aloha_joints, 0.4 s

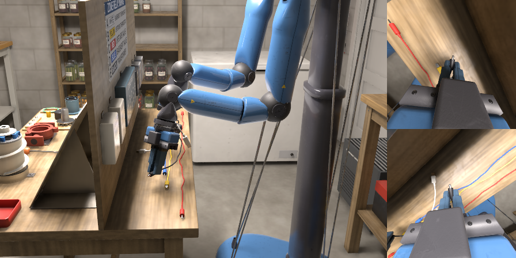R joints -41 9 98 -20 -99 64, 459 20 96, 32 -16 -93, -46 -89 0, 11. L joints 4 -2 105 -15 -89 45, 471 302 60, 22 27 -94, 78 -63 0, 12. Torso joints 772. Base. Camera 383 1402 601, -2 -94 -35, -100 2 1
[0.076, -0.036, 1.837, -0.258, -1.546, 0.787, 0.12, -0.722, 0.166, 1.710, -0.342, -1.724, 1.122, 0.12, 0.772, 0.000, 0.000, 0.000]

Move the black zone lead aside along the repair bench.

[0.132, 0.016, 1.772, -0.304, -1.581, 0.951, 0.00, -0.759, 0.240, 1.600, -0.362, -1.747, 1.282, 0.00, 0.772, 0.000, 0.000, 0.000]
